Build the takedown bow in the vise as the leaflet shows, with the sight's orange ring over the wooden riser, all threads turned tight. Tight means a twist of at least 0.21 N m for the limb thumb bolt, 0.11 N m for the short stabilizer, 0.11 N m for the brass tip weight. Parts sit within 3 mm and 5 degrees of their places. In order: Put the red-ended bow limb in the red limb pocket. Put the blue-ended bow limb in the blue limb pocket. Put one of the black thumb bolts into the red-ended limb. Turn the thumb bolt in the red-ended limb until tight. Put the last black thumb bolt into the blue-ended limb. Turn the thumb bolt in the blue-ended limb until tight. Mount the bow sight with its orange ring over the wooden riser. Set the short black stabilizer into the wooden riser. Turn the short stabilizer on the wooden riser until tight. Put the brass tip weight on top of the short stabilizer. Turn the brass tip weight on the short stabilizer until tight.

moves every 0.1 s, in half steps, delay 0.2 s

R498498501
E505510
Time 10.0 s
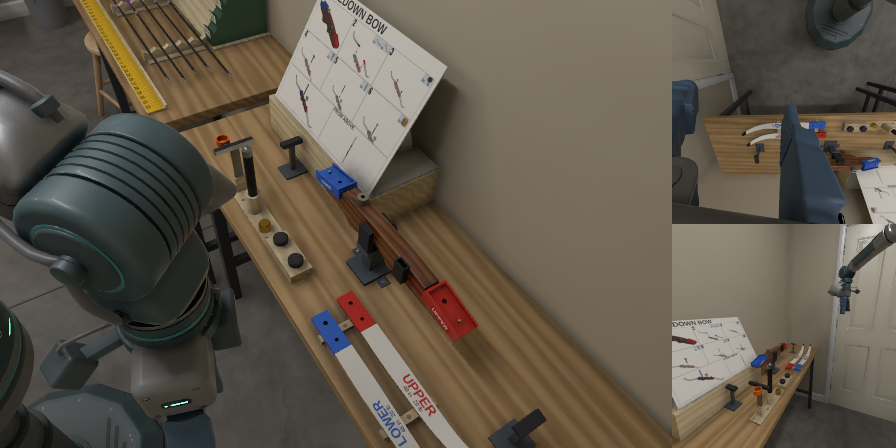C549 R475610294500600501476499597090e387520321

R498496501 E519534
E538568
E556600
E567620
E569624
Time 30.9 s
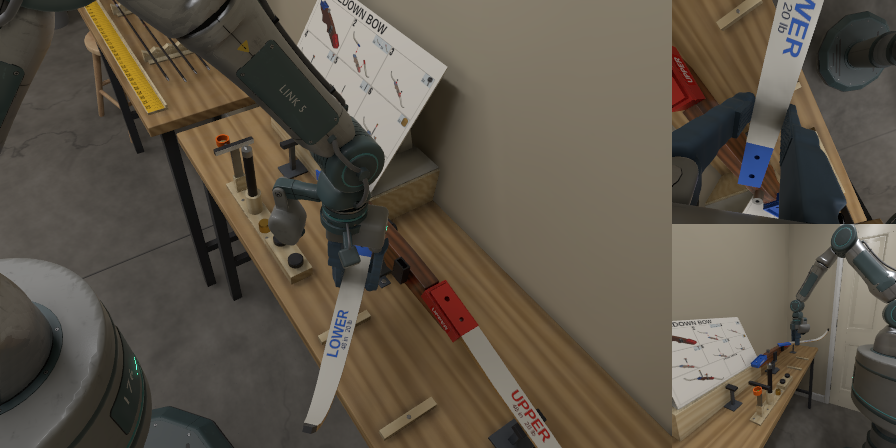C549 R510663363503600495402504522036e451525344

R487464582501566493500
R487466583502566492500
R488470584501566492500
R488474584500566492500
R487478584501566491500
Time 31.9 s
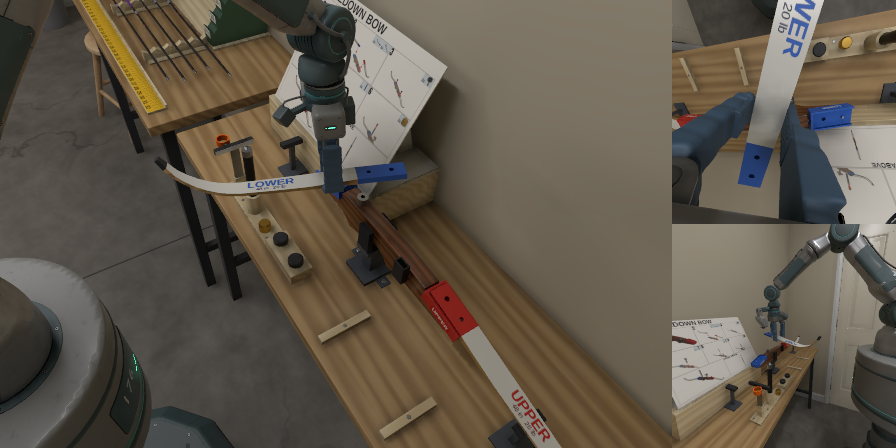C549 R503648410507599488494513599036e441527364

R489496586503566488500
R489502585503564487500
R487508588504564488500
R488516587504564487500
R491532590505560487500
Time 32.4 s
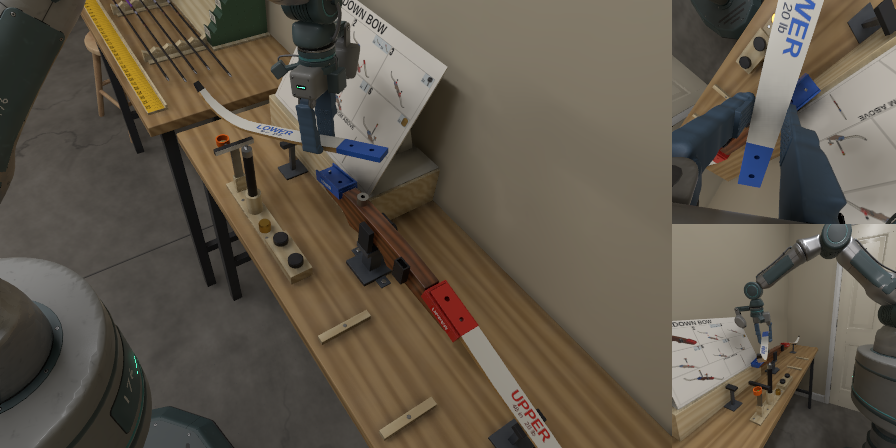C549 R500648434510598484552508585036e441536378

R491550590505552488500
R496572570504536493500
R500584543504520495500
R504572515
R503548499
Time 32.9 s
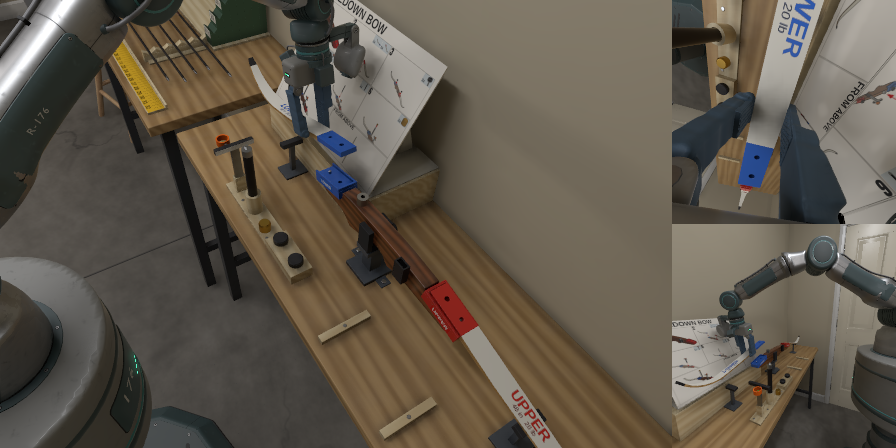C549 R498659454511598482583501555036e443555394

R501522494
hold
R498496499500500500500
hold
hold
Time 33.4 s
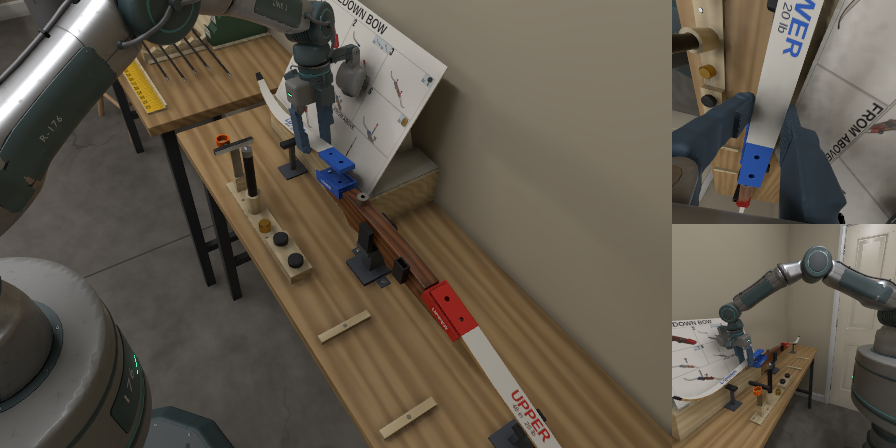C549 R499671456511598483585499552036e445563397

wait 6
R499494494
hold
hold
hold
R494508494
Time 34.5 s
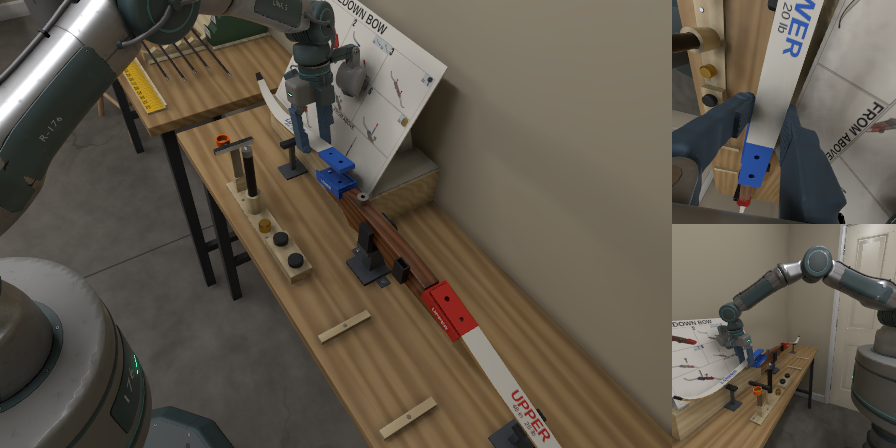C549 R499671456511598482585500552036e445563397

R489520491
R492526490
R496524491499498502500
R498518492
R497512493
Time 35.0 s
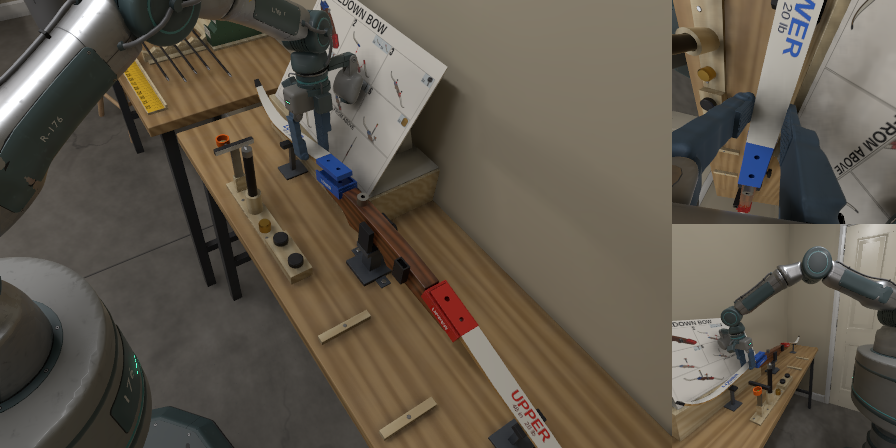C549 R498676455511598482585500552036e445563398

R499506494
R502504497
hold
R499506494
R497504493
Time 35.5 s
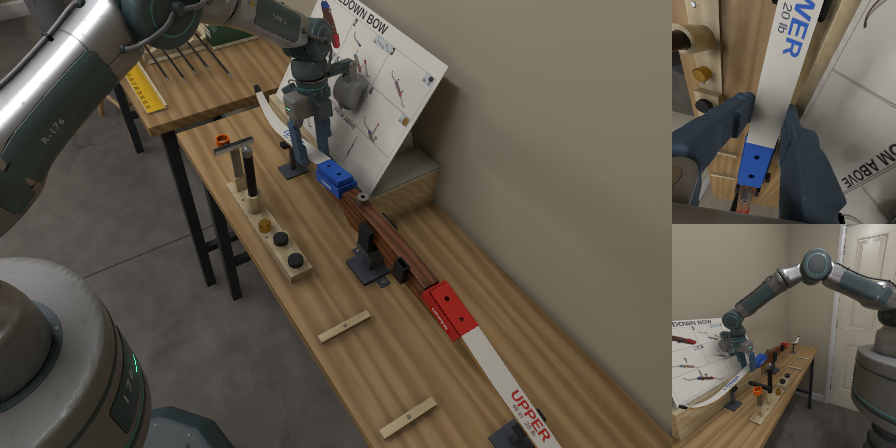C549 R498678455512598483585499553036e445565398

R497506493
R499504494
hold
hold
hold
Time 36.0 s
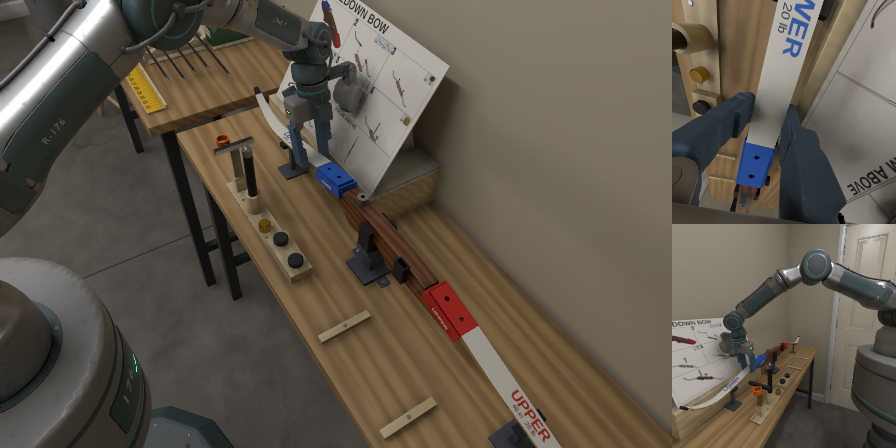C549 R498680454512598483585499553036e445565398

R500500496497502501514
hold
hold
R498500496
hold
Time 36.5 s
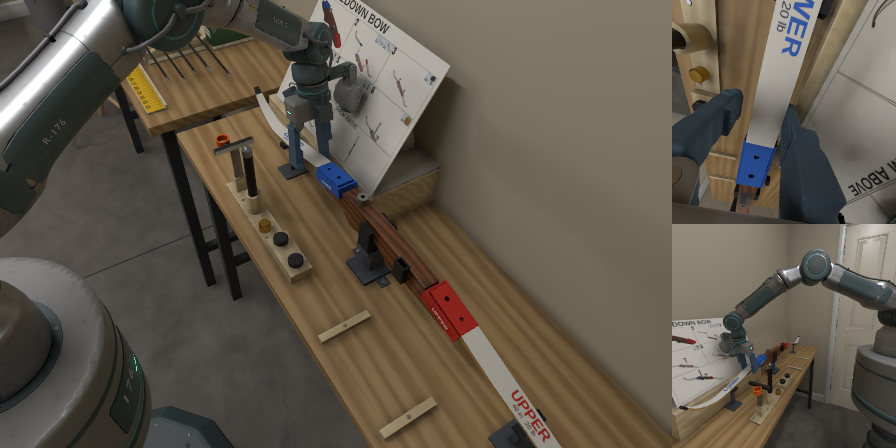C549 R499680454512598483585499553050e445565398

R501498498
R503496499
hold
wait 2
R496476502
R493454503498500503495
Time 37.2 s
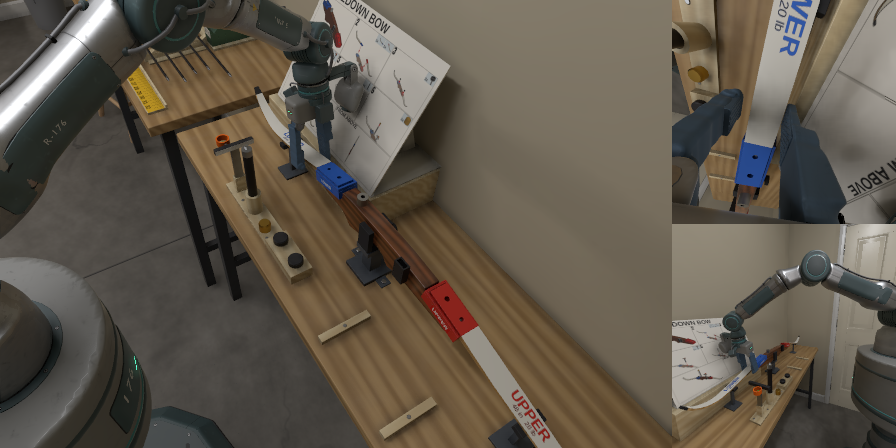C549 R499680454512598483585499553050e446566398

R488440490500494504500
R481442467500484504500
R475452443499456509500
R473468427497428515500
R474486418497410519500
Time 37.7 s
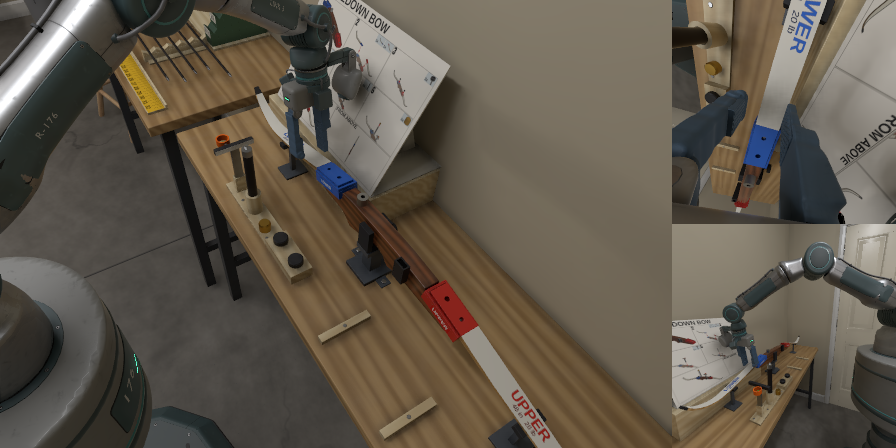C549 R498672453511598483583501556045e444558395

R475496417498404520500
R474502418498400520500
R475506418498398518500
R475514419500398516500
R477520421501398514500
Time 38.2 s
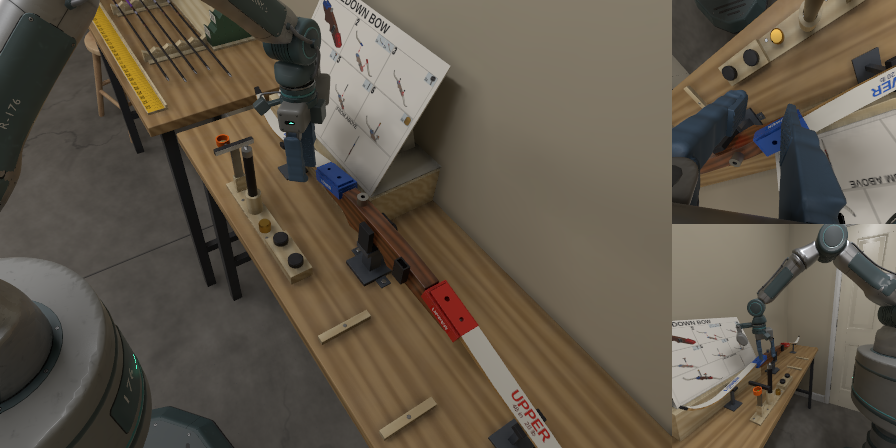C549 R491667432508599489516509598045e441540382

R476526423501396513500
R477532427502396512500
R480542430503398509500
R482552436506402508500
R483564446505418507500
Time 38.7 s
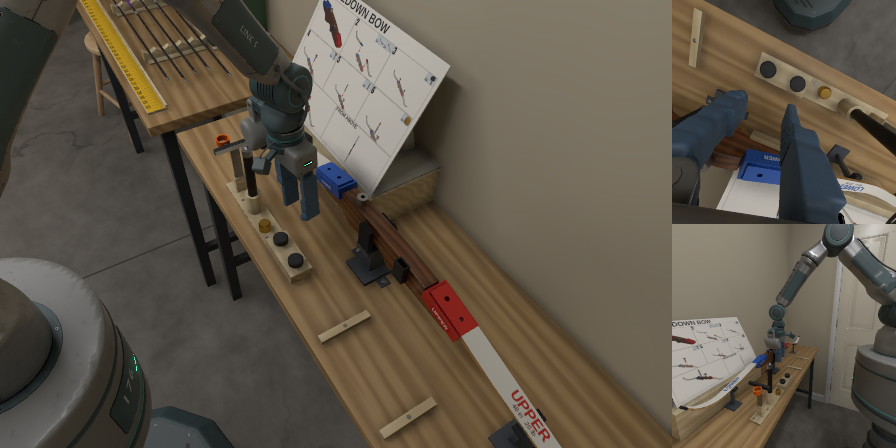C549 R485673412503600496430505571045e442533372

R486570460503440503500
R491562478502468501500
R496544491500488500500
R499520496
hold
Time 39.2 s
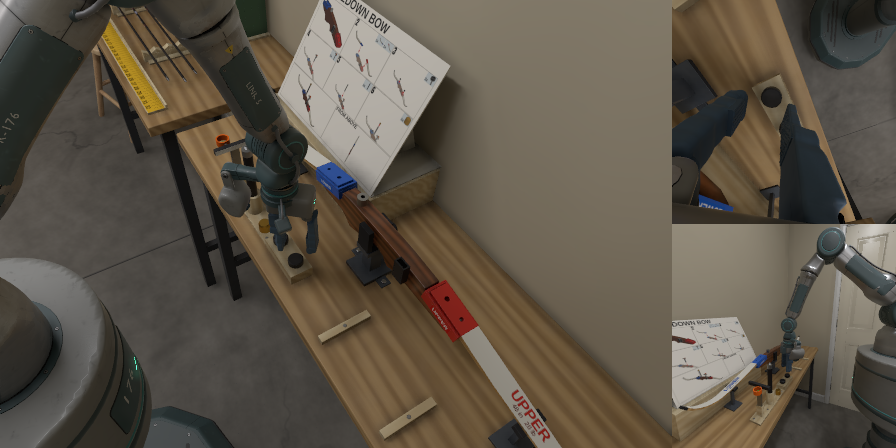C549 R482690400500600501401500516045e450539372

hold
R501500494
R503504490500502500500
R503502490
hold
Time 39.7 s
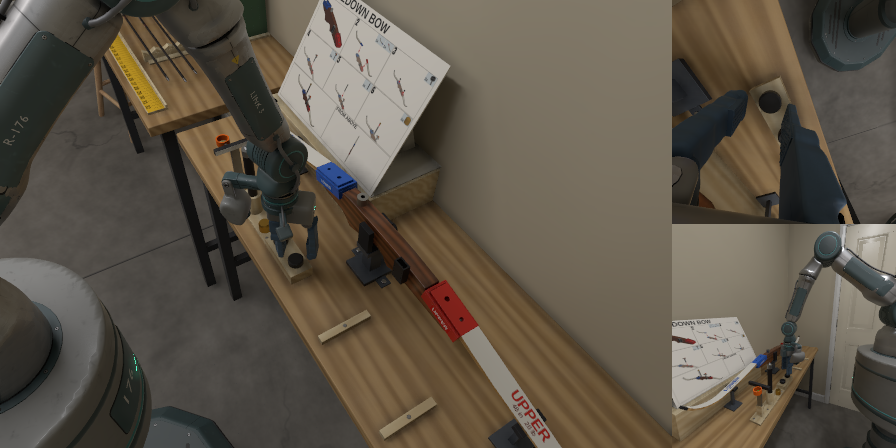C549 R482693400500600500401500515045e452541373

hold
hold
R500514498
R500530500502500498500
R502534498
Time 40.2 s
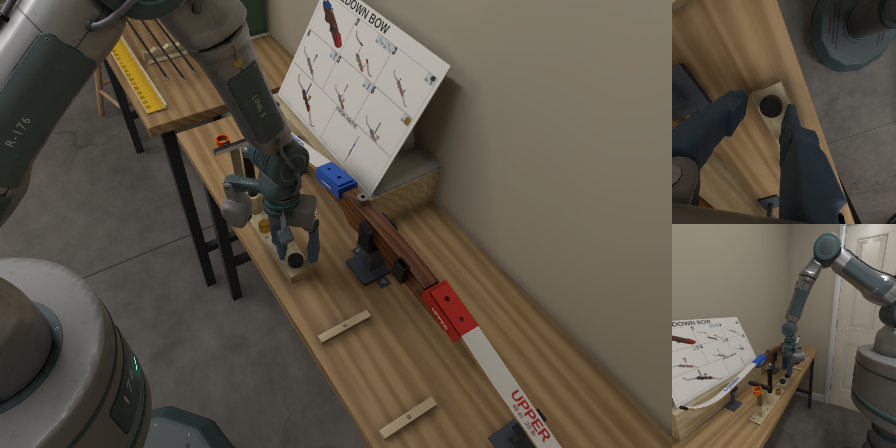C549 R482694399500600500401500515045e453542373

R504522497
R503510495
R502502498500500500500
hold
hold
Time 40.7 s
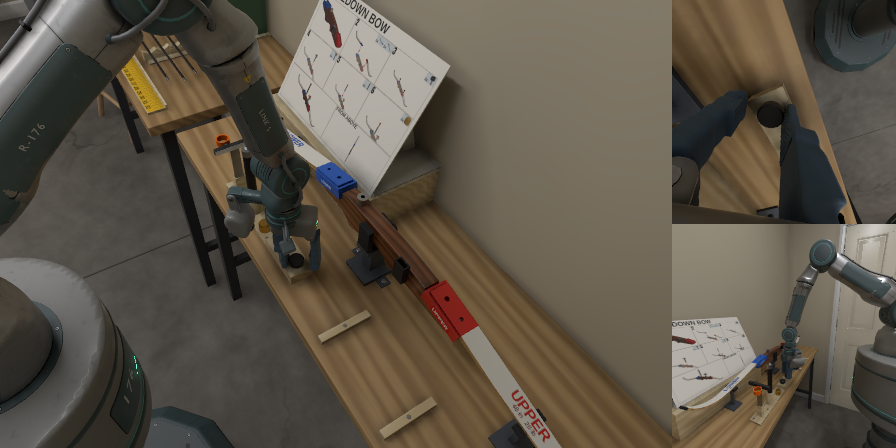C549 R483700399501600501401501515045e456547375

R500498498500500500460
R500498498500500500460
R500498498500500500460
R500498498500500500469
hold
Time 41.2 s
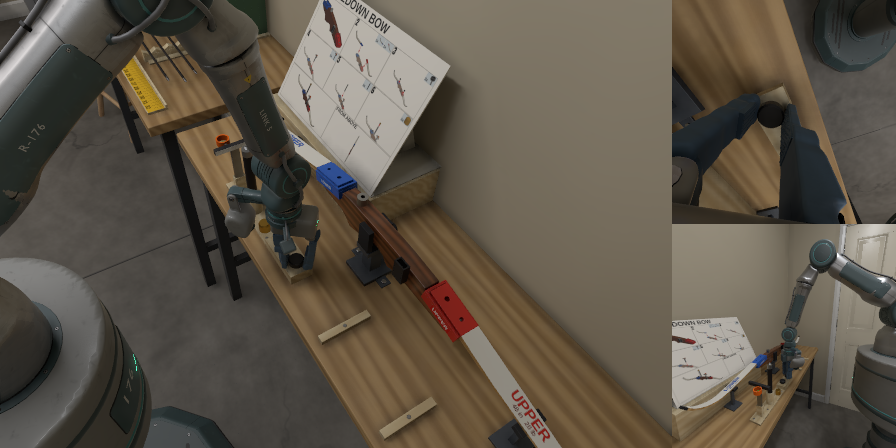C549 R483700399500600500401500515031e456547375

hold
hold
R498478498
R500454498
R505424493502498500500
R514408486502494500500
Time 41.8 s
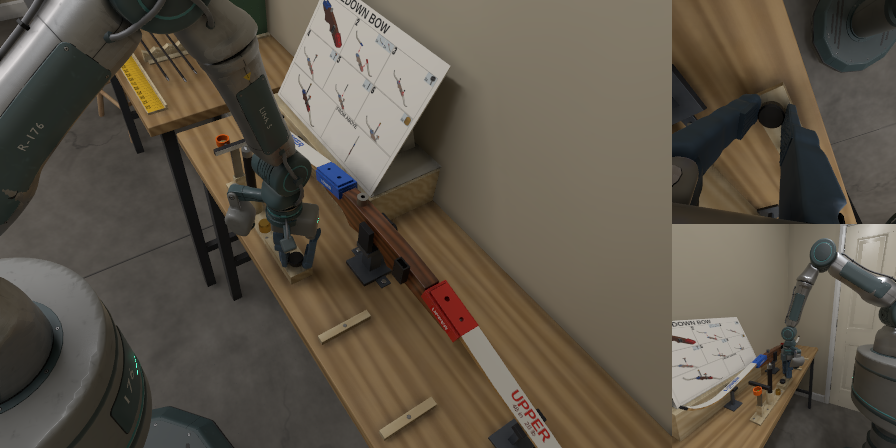C549 R483698399500600500401500515030e455546375

R531404473502482500500
R549410461502468502500
R566422452504454504500
R573430449506444502500
R576440446508440501500
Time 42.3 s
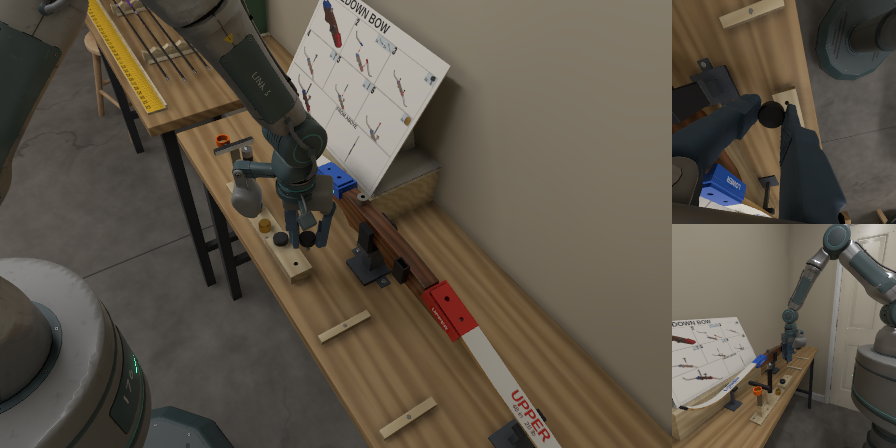C549 R491675393499600503400499498030e449532362

R580444442508440499500
R583452439508438500500
R586456441509438499500
R587460439511438497500
R586464439512440497500
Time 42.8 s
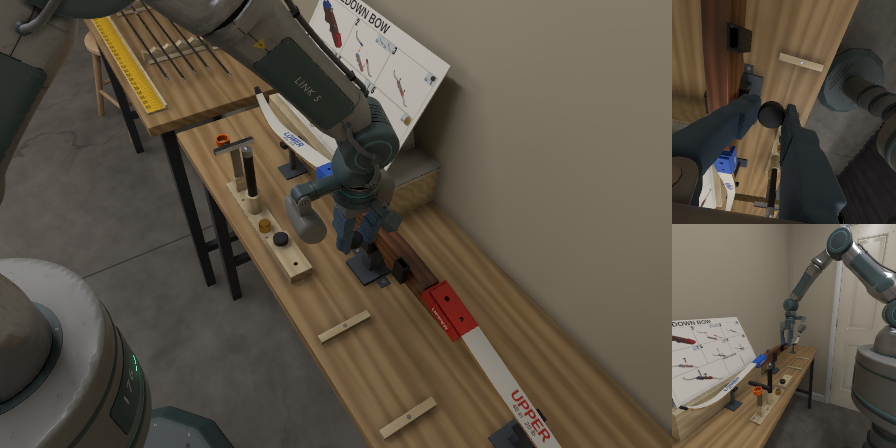C549 R513661379495599509416500446030e453528348

R587468438513440495500
R589474438512440495500
R592480439510444493500
R589490441511452494500
R577504450507470495500
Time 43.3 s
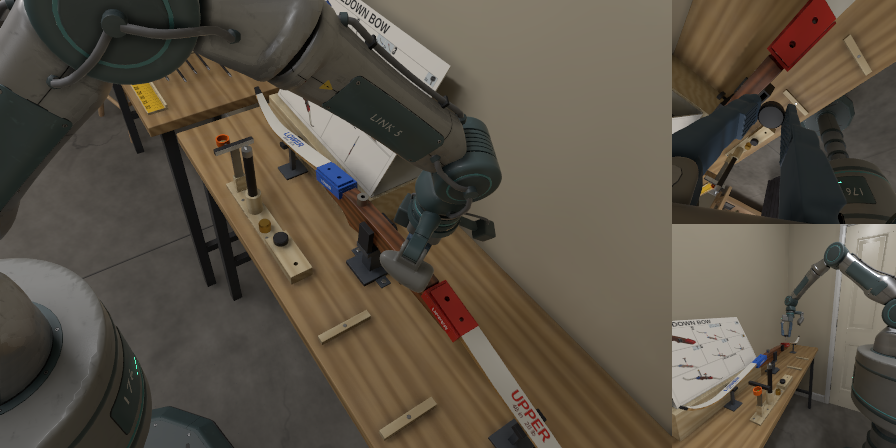C549 R537653363490598516456511411030e464535337

R561516460503484497500
R534526479
R511528495
R498516502
R497504503
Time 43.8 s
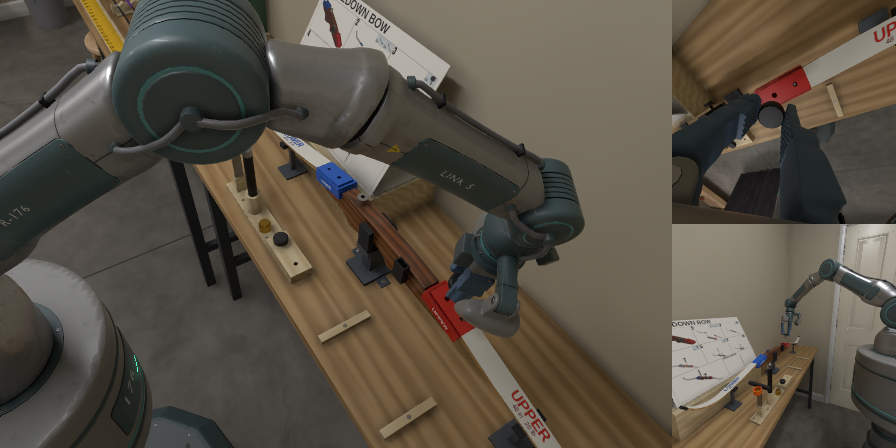C549 R553657353489598519476515404030e476547331

hold
hold
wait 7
R497498503
hold
hold
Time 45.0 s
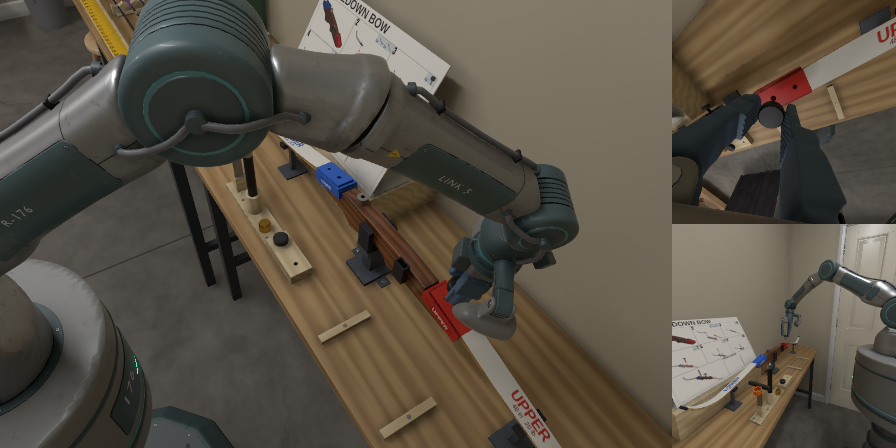C549 R553659353489598518475515404030e477549331

R498496500
hold
R498498500
R499510504
R499522506
R500526508500500502500
R497522507
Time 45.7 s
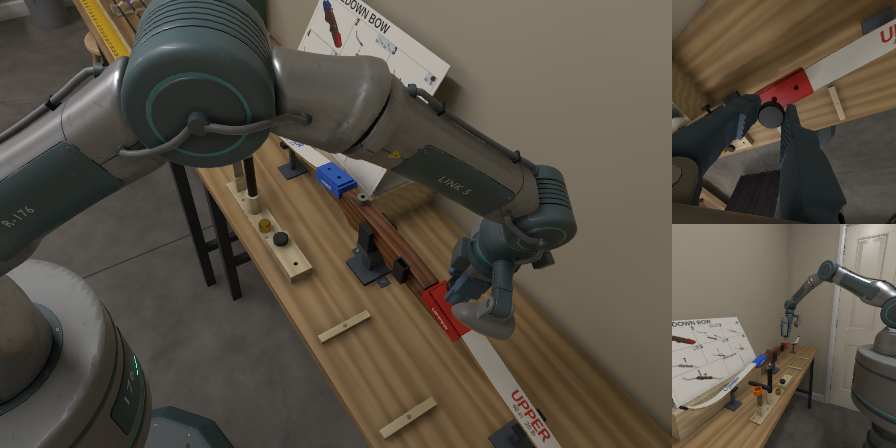C549 R553660354489598518475515404030e477549331

R495516505
R495512503
hold
hold
hold
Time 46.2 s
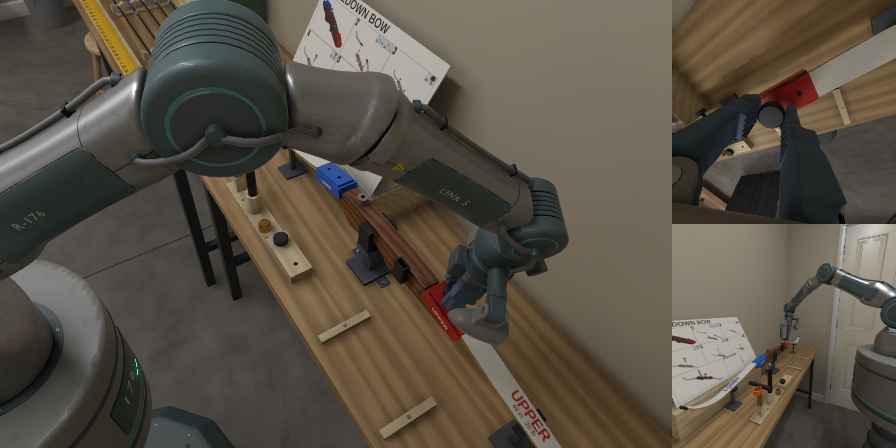C549 R553666355488598519475515404030e479552332

R496510501
R493522506500508500500
R489518507495548507500
R487502507489592515500
R485498510487614522500
R487498513488620522500
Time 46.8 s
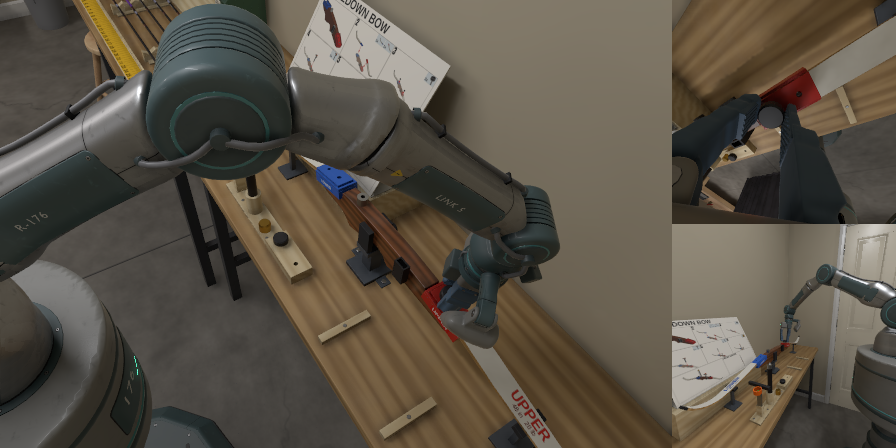C549 R552669356489598519462513408030e479553333

R490498516489620523500
R492498516488620523500
R496498518488620523500
R500498518488620523500
R504498518489620522500
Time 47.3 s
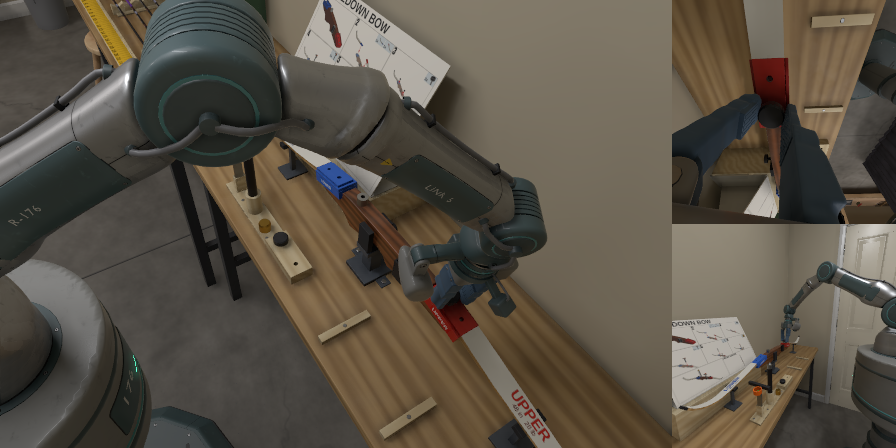C549 R549668358490598519401491489030e478551334

R506500517489620521500
R510500515488620522500
R513500513489622523500
R514502509489622521500
R515502505489620519500
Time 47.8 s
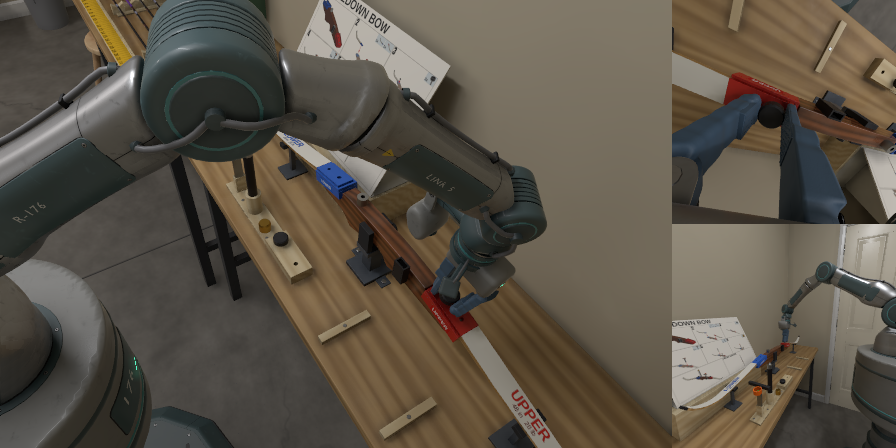C549 R550667362490598518448479583030e478552336

R516502502489620521500
R516502498488620519500
R513504496487620519500
R511504491488622519500
R509504489487622521500
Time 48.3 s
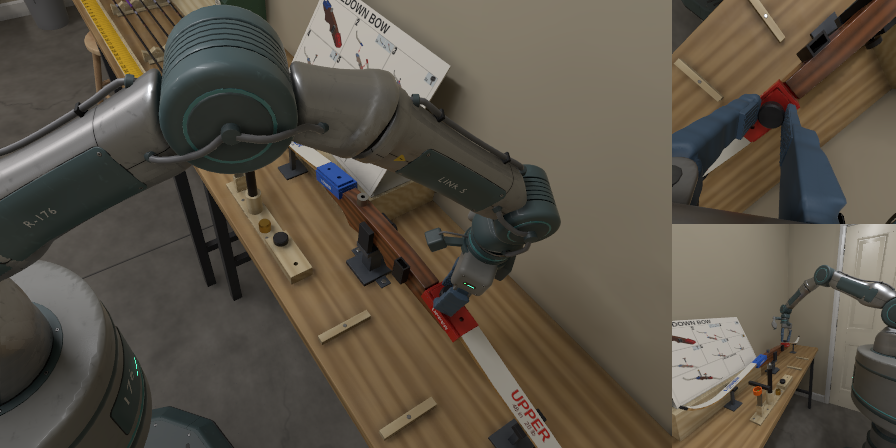C549 R554668363489598518553491584030e480556336

R506504487487620520500
R503504486486620521500
R500504486485622520500
R495502486486622520500
R492502488486620522500
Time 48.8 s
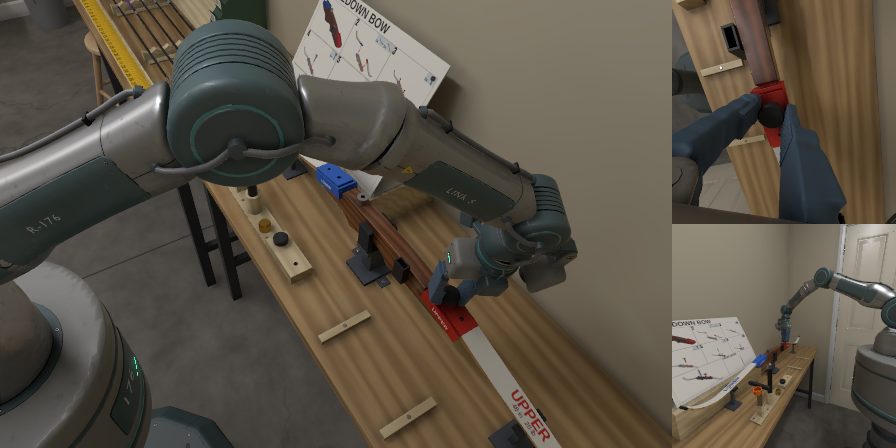C549 R557669360489598518599513492030e482558335

R488502488486620523500
R487502493487612521500
R491500496491572513500
R496500500496530505500
hold
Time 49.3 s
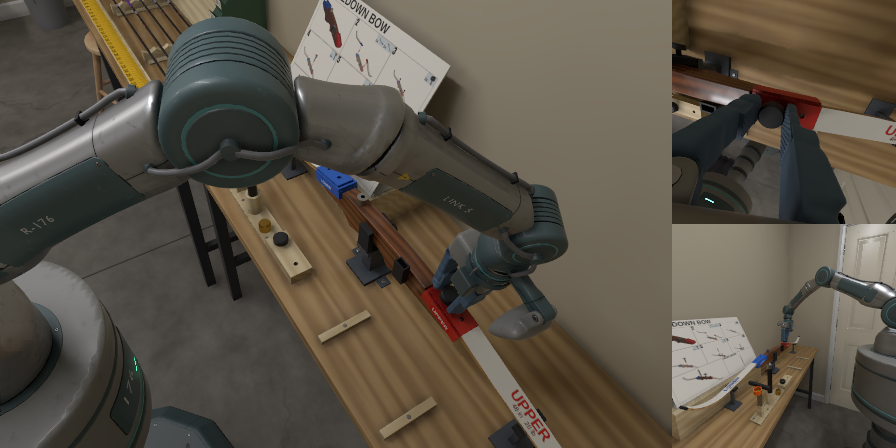C549 R555669356489598519536521409030e481556333

hold
R499500502500500500515
hold
hold
hold
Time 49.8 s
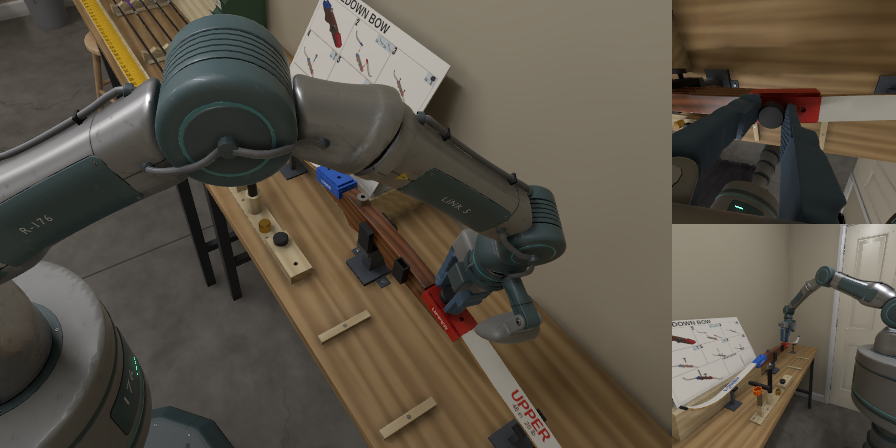C549 R554669356489598519524521405030e481556333

R498498501
hold
R498496501501492498500
R502494499507452489500
R511492499511408482500
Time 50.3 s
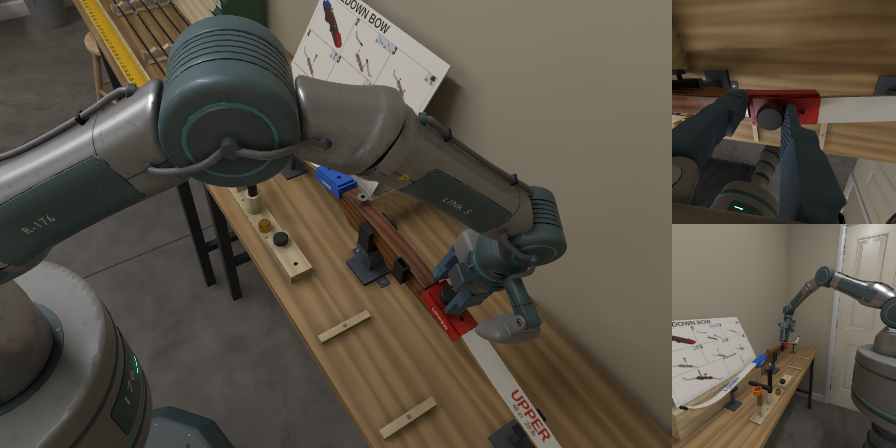C549 R554670356489598518524521405045e481556333

R514492504514384478500
R513496513513380477500
R507494519513380476500
R503494521515382477500
R498494520514382479500
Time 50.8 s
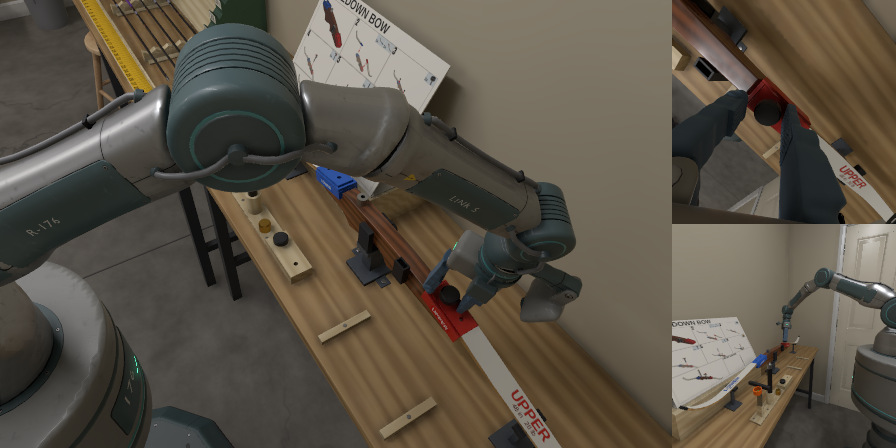C549 R557669357489598519585519451045e482558333

R494494519514380477500
R489492519513380477500
R485492516513382477500
R482494512513382477500
R480494508515380478500
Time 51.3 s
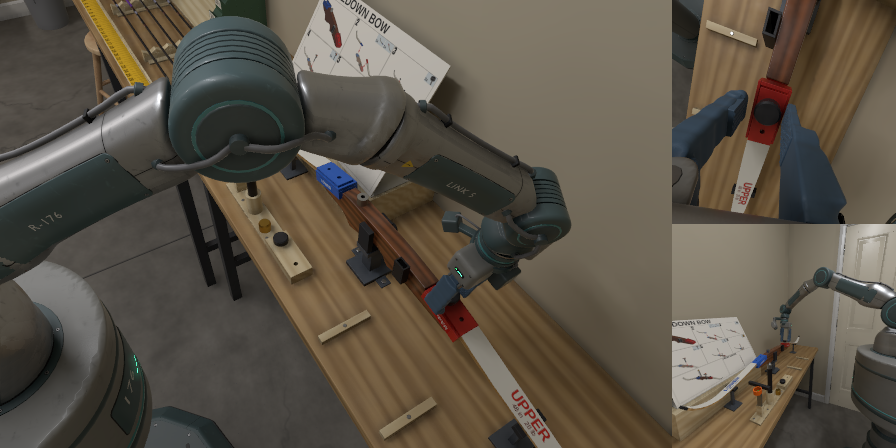C549 R557668363489598518577497563045e481558336

R478494506513380478500
R477494501512380479500
R478494496512380479500
R479496491513380478500
R480500486514382480500
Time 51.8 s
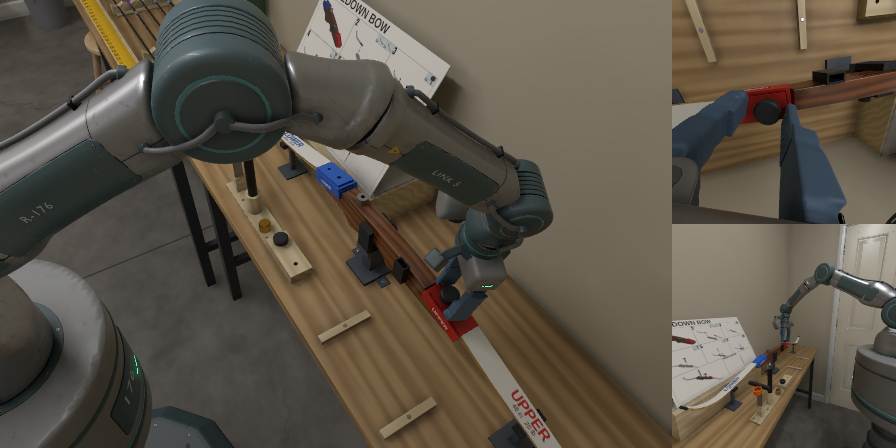C549 R552667364490598518478480595045e479553337

R484498485513382480500
R487500482513380479500
R491500479514380477500
R497502480513380478500
R502502480513380478500
